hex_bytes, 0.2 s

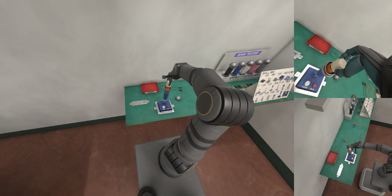R 161 484 536, -3 100 1, 6 -1 100, 32, tips 12 16 104, 20 61 106, 6 61 105. Base. Camera 1557, 0 78 63, 100 0 0

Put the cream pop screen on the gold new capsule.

8028017FC80C8017FFC70800800800800800800800800800800800800
